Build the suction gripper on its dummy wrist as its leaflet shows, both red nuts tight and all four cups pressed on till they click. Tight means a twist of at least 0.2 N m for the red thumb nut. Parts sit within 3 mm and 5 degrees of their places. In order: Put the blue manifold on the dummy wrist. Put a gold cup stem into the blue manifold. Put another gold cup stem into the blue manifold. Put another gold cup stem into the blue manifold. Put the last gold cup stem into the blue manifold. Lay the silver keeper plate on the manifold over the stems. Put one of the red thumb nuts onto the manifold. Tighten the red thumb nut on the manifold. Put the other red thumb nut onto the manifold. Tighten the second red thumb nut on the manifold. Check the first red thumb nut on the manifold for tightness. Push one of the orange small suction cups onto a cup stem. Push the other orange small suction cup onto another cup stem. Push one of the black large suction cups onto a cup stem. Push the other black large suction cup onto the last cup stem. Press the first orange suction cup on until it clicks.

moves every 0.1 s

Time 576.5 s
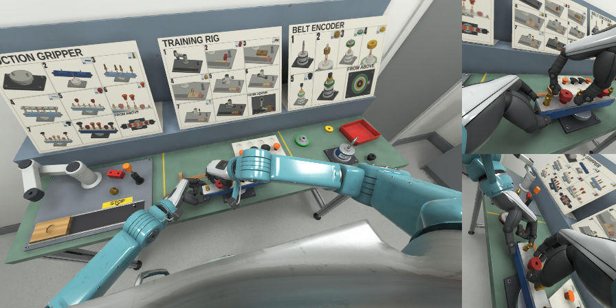C554 R491634315500600501421500561032t515523624i521570625m504570625e583593293 L479644312576562520525500403017t515475624i514431625m506455563e410607217 E486554

hold
Rt500502500i500497500m500497500
Rt500508500i500495500m500495500
Rt500509500i500495500m500494500
R499500500t500504500i500495500m500494500
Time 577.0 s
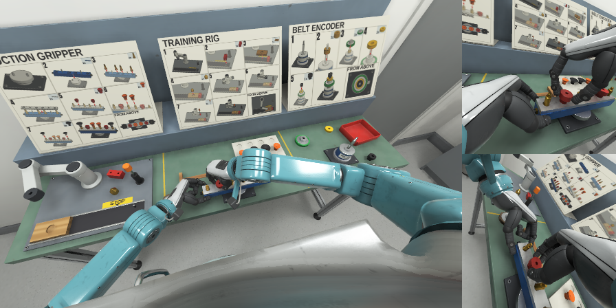C554 R491634315500600500421500561022t515528625i521566626m504565626e583593293 L479644312576562520525500403017t515475624i514431625m506455563e410607217 E486554

Rt500503499i500496499m500498499
R500500500500502500500t502515495i499489496m501496497
R500501500500512500500t503527490i499483494m501493496
R500500500500523500500t503530488i499481493m501491496
